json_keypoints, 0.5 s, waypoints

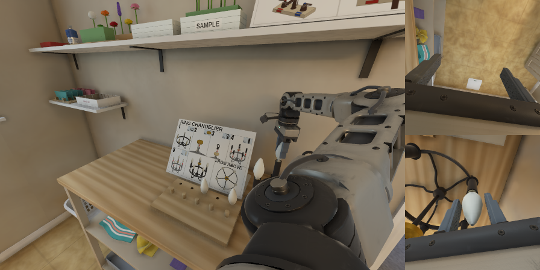R 71 -731 1058, 0 0 -100, 37 -93 0, 43. L 398 67 1327, 0 0 -100, 0 100 0, 110. Base. Head -62 24. Camera 83 -82 1387, 43 -81 -41, -88 -47 0
{"right": {"points": [70.1, -731.1, 1178.2, 58.9, -701.9, 1058.1, 82.1, -760.8, 1058.3]}, "left": {"points": [397.9, 66.7, 1447.4, 397.8, 131.6, 1327.3, 398.0, 1.6, 1327.4]}, "base": [0.0, 0.0, 0.000], "head": [-1.083, 0.418]}

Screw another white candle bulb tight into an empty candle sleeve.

{"right": {"points": [69.9, -731.6, 1178.0, 39.4, -725.3, 1057.8, 101.6, -737.4, 1058.1]}, "left": {"points": [398.0, 66.6, 1447.4, 397.9, 131.5, 1327.3, 397.9, 1.5, 1327.4]}, "base": [-0.5, 0.0, 0.000]}
